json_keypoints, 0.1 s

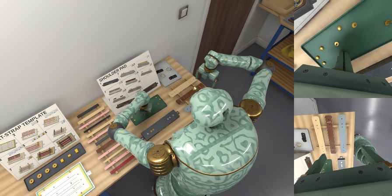R 394 -284 245, 0 0 -100, -94 -34 0, 110. L 487 116 22, 0 0 -100, -62 -79 0, 3. Base. Camera -149 390 1277, 50 -24 -84, -47 -88 -3
{"right": {"points": [393.4, -284.0, 364.8, 455.0, -261.6, 245.1, 332.7, -305.8, 244.5]}, "left": {"points": [487.1, 115.5, 142.3, 479.9, 106.8, 22.3, 493.9, 124.6, 22.3]}, "base": [0.0, 0.0, 0.000]}

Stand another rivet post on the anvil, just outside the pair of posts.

{"right": {"points": [393.4, -283.9, 364.9, 454.9, -261.5, 245.2, 332.6, -305.6, 244.6]}, "left": {"points": [486.8, 114.7, 152.8, 480.3, 106.8, 32.8, 492.9, 122.9, 32.8]}, "base": [0.2, -0.1, 0.000]}
